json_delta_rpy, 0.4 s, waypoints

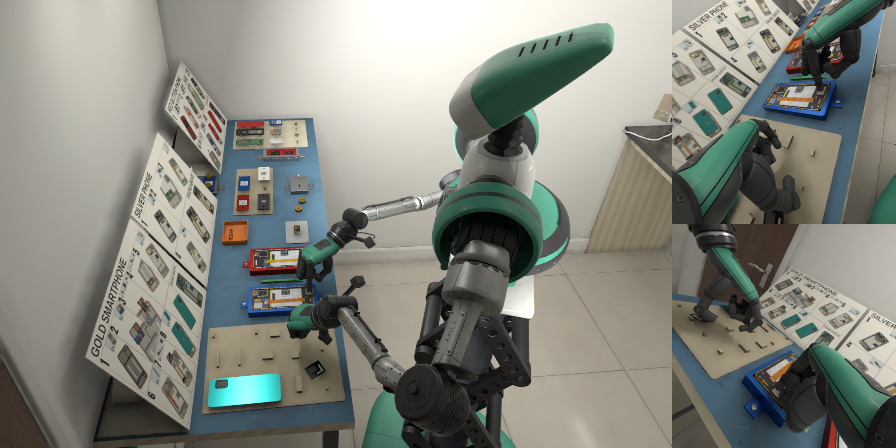R 415 15 893, 13 38 -91, 65 67 37, 0, tips 21 44 80, 18 48 125, 6 44 74, -10 40 66, -22 39 59. L 362 171 889, -5 -10 -99, -94 34 1, 27, tips 17 -18 107, 16 -76 107, 7 -44 74, -10 -40 66, -22 -39 59. Base. Camera 88 1031 1941, 19 -76 -62, -97 -26 2

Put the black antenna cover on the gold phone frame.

{"right": {"position": {"x": -1.5, "y": 4.1, "z": -2.6}, "rotation": {"roll": -4.2, "pitch": -0.9, "yaw": -4.4}, "thumb": {"thumb_x": 0.0, "thumb_y": 0.1, "thumb_z": -0.4}, "index": {"index_x": -0.3, "index_y": -0.5, "index_z": 0.0}, "middle": {"middle_x": 0.0, "middle_y": 0.0, "middle_z": -0.1}, "ring": {"ring_x": 0.0, "ring_y": 0.0, "ring_z": 0.1}, "little": {"little_x": 0.0, "little_y": 0.0, "little_z": -0.1}}, "left": {"position": {"x": -28.6, "y": 80.1, "z": -8.7}, "rotation": {"roll": -4.7, "pitch": 0.1, "yaw": -23.6}, "thumb": {"thumb_x": -0.2, "thumb_y": 0.0, "thumb_z": 0.2}, "index": {"index_x": 0.1, "index_y": 0.3, "index_z": -0.1}, "middle": {"middle_x": 0.0, "middle_y": 0.0, "middle_z": -0.1}, "ring": {"ring_x": -0.1, "ring_y": -0.4, "ring_z": -0.3}, "little": {"little_x": 0.3, "little_y": -0.2, "little_z": 0.2}}, "base": {"forward": 0.0, "left": -0.1, "turn_left": 0.0}}
